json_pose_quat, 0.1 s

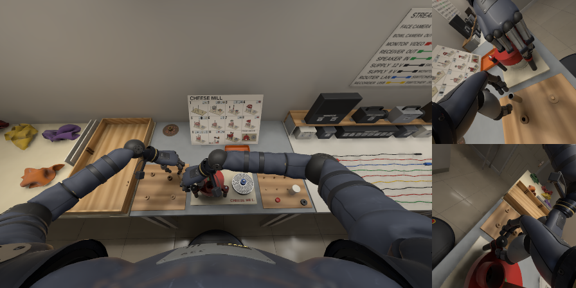R 348 95 987, 0 1 -100, -13 99 1, 34, tips 15 23 124, 24 71 125, 7 71 125, -10 40 66, -22 39 60. L 442 202 963, 0 0 -100, -18 98 0, 29, tips 15 -24 124, 24 -69 125, 7 -69 125, -10 -40 66, -21 -39 60. Base. Head 0 54. Camera 123 0 1625, 58 0 -81, 0 -100 0
{"right": {"position": [0.348, 0.095, 0.987], "rotation": [0.001, -0.065, 0.998, 0.004], "gripper": 0.034, "thumb": [0.015, 0.023, 0.124], "index": [0.024, 0.071, 0.125], "middle": [0.007, 0.071, 0.125], "ring": [-0.010, 0.040, 0.066], "little": [-0.022, 0.039, 0.060]}, "left": {"position": [0.442, 0.202, 0.963], "rotation": [0.002, -0.092, 0.996, 0.000], "gripper": 0.029, "thumb": [0.015, -0.024, 0.124], "index": [0.024, -0.069, 0.125], "middle": [0.007, -0.069, 0.125], "ring": [-0.010, -0.040, 0.066], "little": [-0.021, -0.039, 0.060]}, "base": [0.000, 0.000, 0.000], "head": [0.000, 0.948]}

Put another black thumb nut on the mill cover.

{"right": {"position": [0.348, 0.094, 0.998], "gripper": 0.035, "thumb": [0.016, 0.022, 0.124], "index": [0.024, 0.072, 0.126], "middle": [0.007, 0.072, 0.125], "little": [-0.021, 0.039, 0.060]}, "left": {"position": [0.442, 0.202, 0.962], "gripper": 0.030, "ring": [-0.010, -0.040, 0.067], "little": [-0.021, -0.039, 0.059]}}
